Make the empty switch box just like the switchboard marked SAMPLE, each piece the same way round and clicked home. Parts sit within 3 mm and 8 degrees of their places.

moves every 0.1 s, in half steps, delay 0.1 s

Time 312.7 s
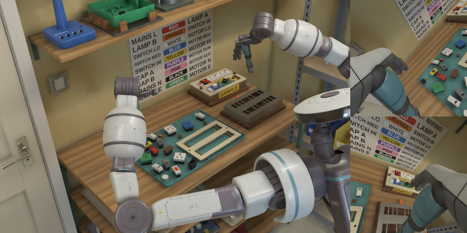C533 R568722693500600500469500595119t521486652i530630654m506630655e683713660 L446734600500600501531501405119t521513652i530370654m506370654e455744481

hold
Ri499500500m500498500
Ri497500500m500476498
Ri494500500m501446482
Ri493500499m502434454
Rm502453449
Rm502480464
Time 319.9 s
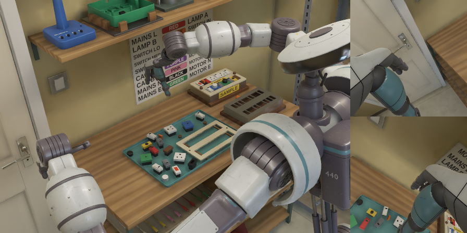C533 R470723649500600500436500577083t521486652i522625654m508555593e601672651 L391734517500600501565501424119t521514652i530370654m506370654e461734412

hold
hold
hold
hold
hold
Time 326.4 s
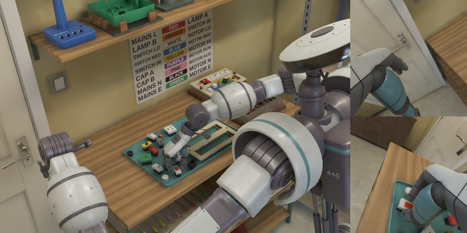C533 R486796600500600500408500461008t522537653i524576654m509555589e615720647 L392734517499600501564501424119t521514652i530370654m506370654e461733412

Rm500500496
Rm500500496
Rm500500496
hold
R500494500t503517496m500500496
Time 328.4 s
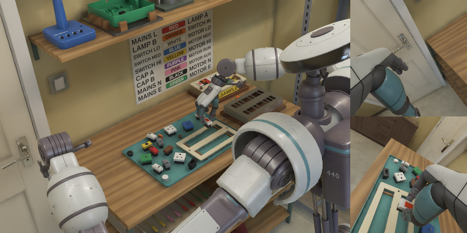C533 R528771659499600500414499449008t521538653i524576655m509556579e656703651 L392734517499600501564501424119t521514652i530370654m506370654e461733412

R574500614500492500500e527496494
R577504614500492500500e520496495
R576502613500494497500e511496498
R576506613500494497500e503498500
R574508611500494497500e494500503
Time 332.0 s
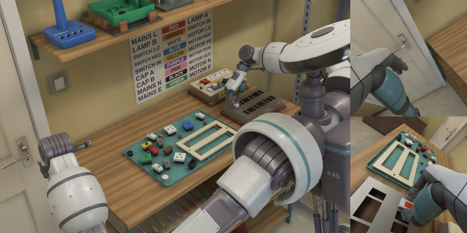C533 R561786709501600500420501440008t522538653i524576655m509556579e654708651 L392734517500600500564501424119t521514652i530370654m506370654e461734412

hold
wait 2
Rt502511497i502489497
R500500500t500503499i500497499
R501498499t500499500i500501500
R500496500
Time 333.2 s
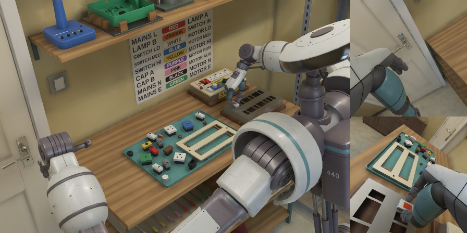C533 R561783709501600500420501440018t522531653i523583655m509555581e654707651 L392734517499600501564501424119t521514652i530370654m506370654e461733412

R500474500500504500500t500498500m500499509
R500482500500524500500m500499509
R501494501500550500500m500500507
R503500500500576500500m500500504e585482483
R501496499500588503500m500501503e594464480
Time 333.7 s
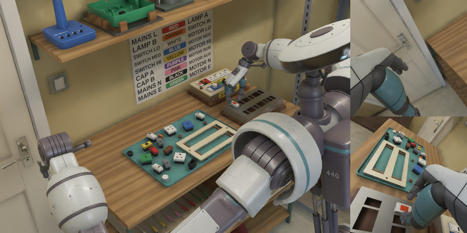C533 R562780709502600499403502475019t522530653i522586655m509554591e665704649 L392734518500600501564501424119t521514652i530370654m506370654e461734412

R501496499501584504500
R500496497501574504500
R499500499501566501500
R499500499501562501500e534472490
R499500499501560501500
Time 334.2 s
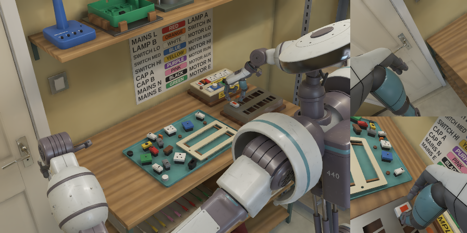C533 R561779709501600499407501536020t522530653i522586655m509554593e679696645 L392734517500600501564501424119t521514652i530370654m506370654e461733412

R501498499501558501500e520492492
R500500497501558501500e516518491
R500500500503562500500
R500498503503554500500
R499498501503530500500
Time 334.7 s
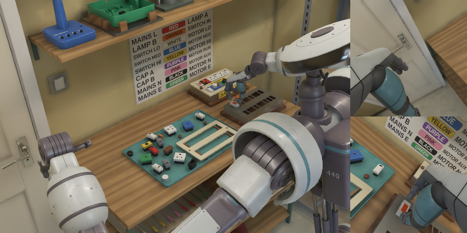C533 R562778709499600499434500576020t522530653i522586655m509554593e682698644 L392734517499600501564501424119t521514652i530370654m506370654e461733412

hold
R500502500
hold
R498500504
R491500508
R485502517
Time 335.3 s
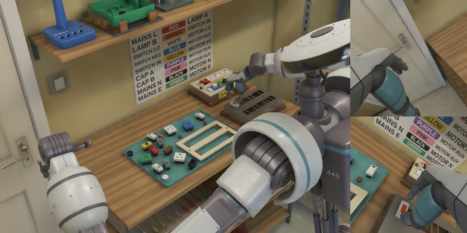C533 R561779709500600500435500576020t522530653i522586655m509554593e681698644 L392734517499600501564501424119t521514652i530370654m506370654e461733412

R479506525
R478510526
R484510521
R490510512
R497512506
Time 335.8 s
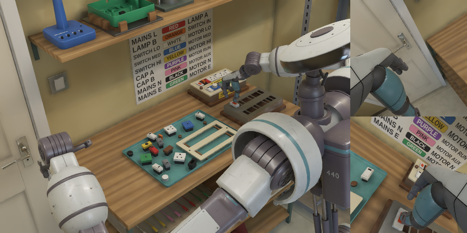C533 R557781714500600499435500576020t522530653i522586655m509554593e675700646 L392734518499600500564501424119t521514652i530370654m506370654e461733412

R499518501
R500522500
R501530499
R503534500
R501536501t499498501
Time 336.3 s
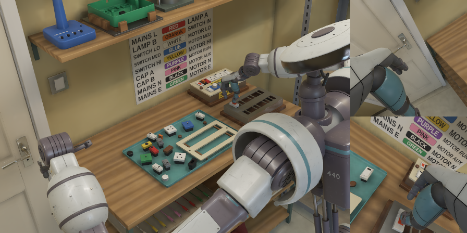C533 R557783714500600499435501576018t522532652i522586655m509554593e674701646 L392734517499600501564501424119t521514652i530370654m506370654e461733412

hold
R501518501
R501498501
R500484503
R500484503t501496502
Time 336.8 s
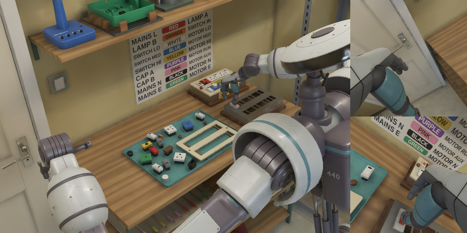C533 R557783714501600498435502576019t521531653i522586655m509554593e674701646 L392734517500600500564500424119t521514652i530370654m506370654e461734412

Rt501499500
hold
Rt500501499
R493494498500498500500
R482480492500490500500
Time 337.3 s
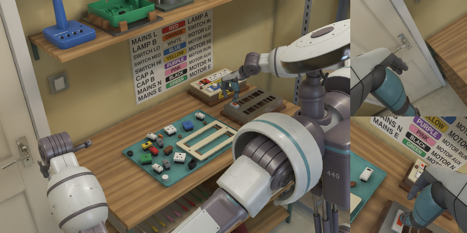C533 R557781715500600500435500576020t521530653i522586655m509554593e675701646 L392733517499600501564501424119t521514652i530370654m506370654e461733412

R458470479501478501500
R433474461501464501500e470492512
R408486446501452501500e450498517
R390492441503444503500e436504519
R382496438503440503500
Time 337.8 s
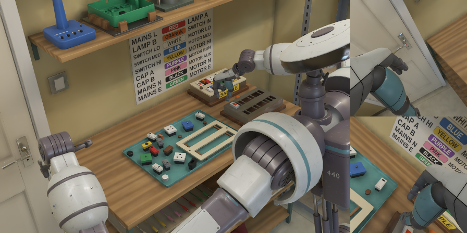C533 R538775705498600501414498550020t521530653i522586655m509554593e665700649 L392733517499600501564501424119t521514652i530370654m506370654e461733412

R380498437503438503500
R379498435506436503500
R380500434506436503500e396524509
R380502434504438502500e387524505
R379500435504438502500e377524497
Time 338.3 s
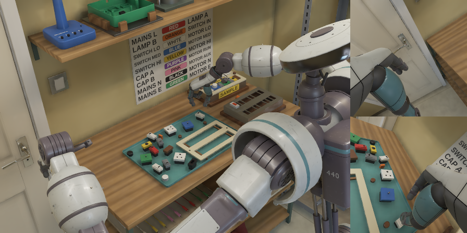C533 R507775689495600504400495497020t521530653i522586655m509554593e640705653 L392733517499600500564501424119t521514652i530370654m506370654e460733412

R380504434506436500500e367528490
R382506435506436500500e359524484
R380508434506438500500e349520474
R379510435508438500500e341514462
R385510438508442500500e339506451
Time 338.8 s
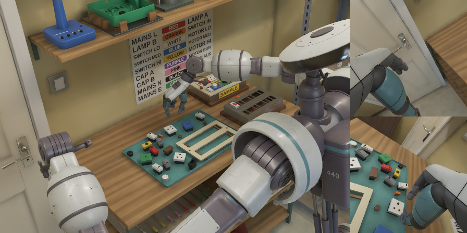C533 R480776674492600505414496449020t521530653i522586655m509554593e604711648 L392734518499600500564500424119t521514652i530370654m506370654e460733412

R400522443507448499500e348502443
R422532455507458499500e372502442
R446538471506472500500e404506450
R472544485504484499500
R489540494
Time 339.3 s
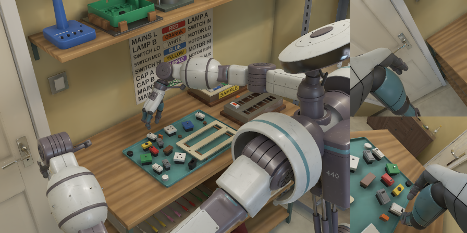C533 R458783663490599507439499421020t521530653i522586655m509554593e574713635 L391734517500600500564501424119t521514652i530370654m506370654e461733412

R497524500
hold
R500502500
hold
hold
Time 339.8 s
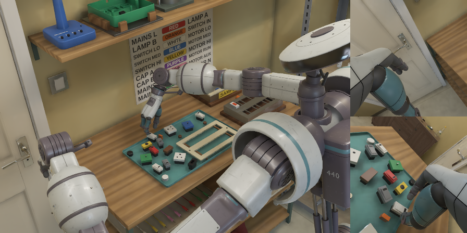C533 R458787662490599508440500420020t521530653i522586655m509554593e572714633 L392734517499600501564501424119t521514652i530370654m506370654e461733412

R500514500
R501528501
R500540500
R500538500
R499530499
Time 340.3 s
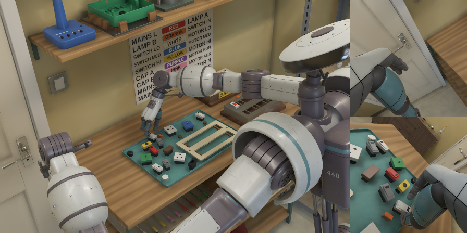C533 R458793662490599507440500420020t521530653i522586655m509554593e570717631 L392734518499600500564501424119t521514652i530370654m506370654e461733412

R500518500
R500506500
hold
hold
hold
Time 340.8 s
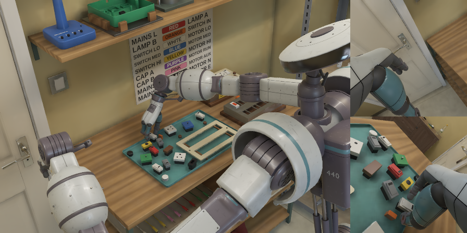C533 R458796662490599508440500420020t521530653i522586655m509554593e570718630 L392734517499600501564501424119t521514652i530370654m506370654e461733412

Rt500502500i500497500
Rt500505500i501494500
Rt500508500i501494500
Rt500504500i501494500
Rt500504500i501494500
Rt500504500
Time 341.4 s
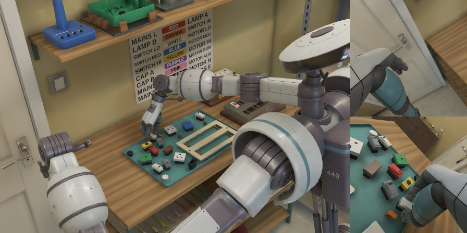C533 R458796662490599508440500420010t522536653i524579655m509555593e570718630 L392734517499600501564501424119t521514652i530370654m506370654e461733412

Rt500502499i500497499
Rt501508498i501491497m500500498
Rt501514496i502485495m500499496
Rt501516495i502484495
Rt502517495m500500496
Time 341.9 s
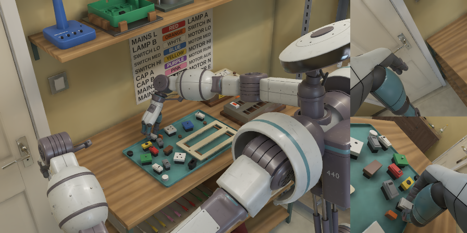C533 R458797662491599508440500420007t521537653i524576655m509554589e570718630 L392734517499600501564501424119t521514652i530370654m506370654e461733412

Rm500500496
Rt502515496i503484495m500500496
Rm500500496
hold
R500498500m500500496
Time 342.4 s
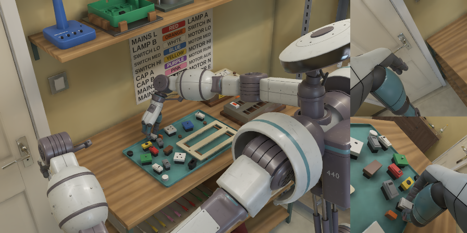C533 R458796662491599508440500420007t521538653i524576655m509554583e570718630 L392734517499600501564501424119t521514652i530370654m506370654e461733412

R500478500
R504454502m500501497
R515428505e541468538
R534418510499502501500e562464549
R567424519497506500500e594472560
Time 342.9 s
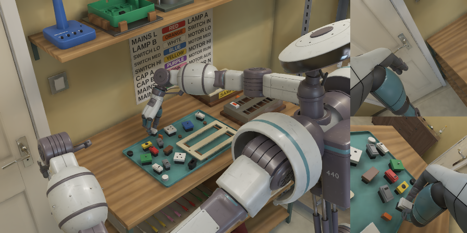C533 R460784663490599508440501420008t521538653i524576655m509555580e578713637 L391734517500600501564501424119t521514652i530370654m506370654e461733412

R597438527497506500500e621482562
R616462533497508500500e633492557
R621474535497508500500e633496545
R623482535497508500500e631496534
R623490532497508500500e628496525
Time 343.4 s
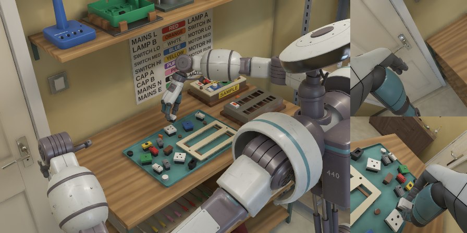C533 R491773671491599509434500425008t521538653i524576655m509555580e610710650 L392734518500600501564501424119t521514652i530370654m506370654e461734412

R625492534497508500500e624496518
R623492535497508500500e620494511
R625496537497508500500e614494505
R626500535497508500500t504516496m500501499e612492499
R625502534499506499500e609490494
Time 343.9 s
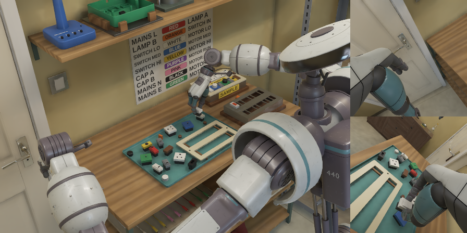C533 R520772679491599509429499430008t521538653i524576655m509556579e641708652 L392734517500600501564501424119t521514652i530370654m506370654e461733412

R623500535499508499500e605488489
R622502534499508499500e602488486
R623502535497508500500e598486482
R622508534497508500500e593486479
R621508535499508499500
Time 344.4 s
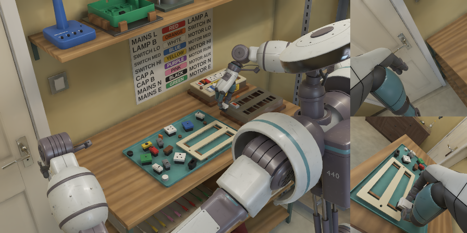C533 R551772687491599509424499435008t523538653i524576655m509556579e668704648 L392733517499600501564501424119t521514652i530370654m506370654e461733412

R611512530499506499500
R595516526500506500500
R572522521
R549530514499504499500
R527530508499502499500
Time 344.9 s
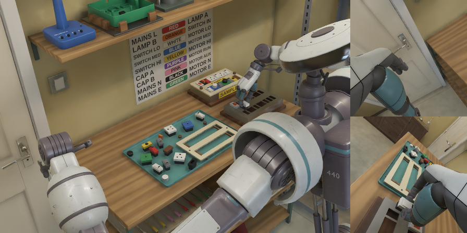C533 R574778693492599508421499439008t523538653i524576655m509556579e682703642 L392734517499600501564501424119t521514652i530370654m506370654e461733412

R508526503
R500516500
hold
hold
hold
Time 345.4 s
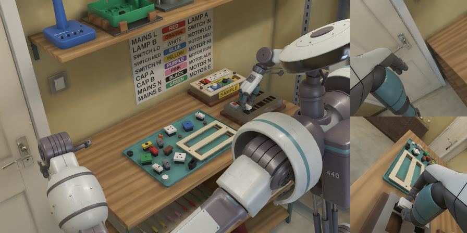C533 R574780694492599509421499439008t523538653i524576655m509556579e683704642 L392734517499600501564501424119t521514652i530370654m506370654e461733412

hold
R500502500501498499500
R499502499503496500500
R500506497e497496503
R501510499500498500500e497496503
R501510501
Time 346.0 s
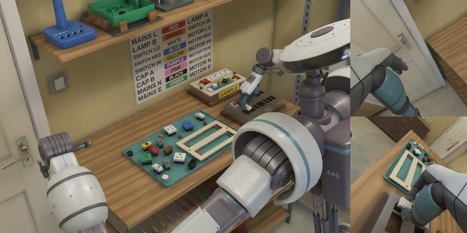C533 R574781693492599510422500437008t523538653i524576655m509556579e682704642 L392734517499600501564501424119t521514652i530370654m506370654e461733412

R500512500
R499510501
R500512500
R501514499
R501516499
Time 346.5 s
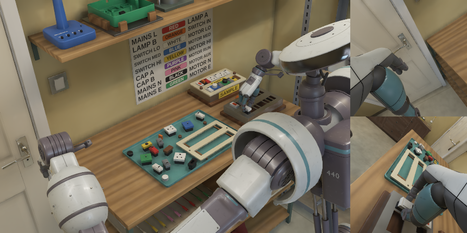C533 R574783694492599510422499437008t522538653i524576655m509556579e682705643 L392734517499600501564501424119t521514652i530370654m506370654e461733412

R500500500
R501496499
hold
hold
hold
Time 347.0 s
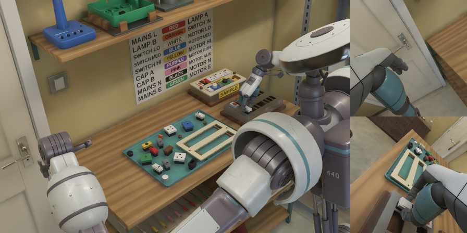C533 R574783693492599509422500437008t523538653i524576655m509556579e682705642 L392734518499600501564501424119t521514652i530370654m506370654e461733412

hold
hold
hold
R501500499
R501504499
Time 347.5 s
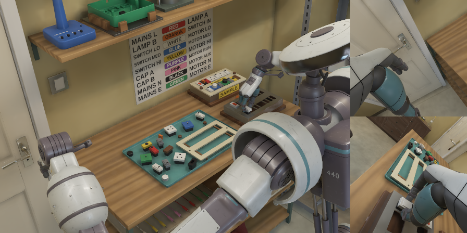C533 R574783693492599509422500437008t523538653i524576655m509556579e682705642 L392734518499600501564501424119t521514652i530370654m506370654e461733412

R500508500
R500514500
R500514500
R500518500
R500516500
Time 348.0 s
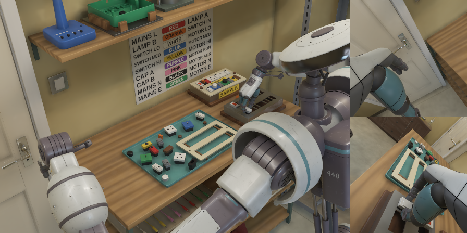C533 R574786693492599509422500437008t522538653i524576655m509556579e681706642 L392734517500600501564501424119t521514652i530370654m506370654e461733412

R500514500
hold
R500500500
hold
hold
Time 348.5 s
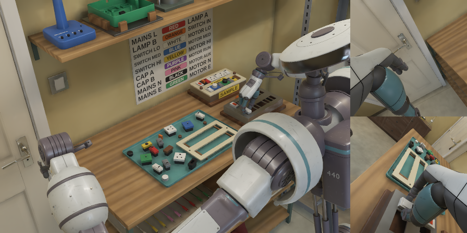C533 R574786693492599509422500437008t522538653i524576655m509556579e681706642 L392734517500600500564501424119t521514652i530370654m506370654e461733412

hold
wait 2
R500500500t501512497i501488497
R500498500t500504499i500496499
Rt500499500i501500500
R500496500i501500500
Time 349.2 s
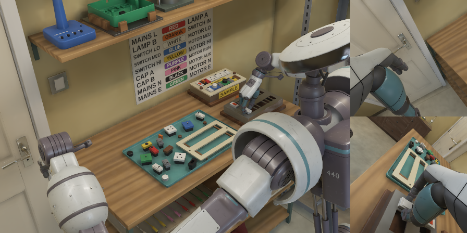C533 R574786693492599509422500437010t522536653i524577655m509556579e681706642 L392734517499600501564501424119t521514652i530370654m506370654e461733412

R500494500t500499500i500501500
R500492500
R500488500t500497500i499503500
R500482500t500493500i499507499m500499504
R500476500t500495500m500498508
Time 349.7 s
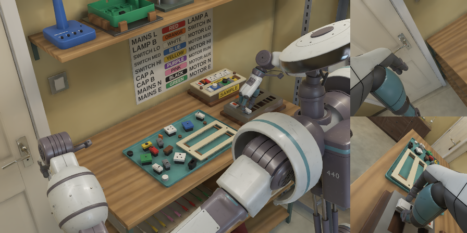C533 R574782693492599510422500437018t522531653i523583655m509555581e682705642 L392733517499600501564501424119t521514652i530370654m506370654e461733412

R500476500500504500500i499504500m500498509
R500484500497526500500m500499508
R500492500494550500500m500500506
R501498499494570500500m500500503
R500498500493580501500m500501502e553470478
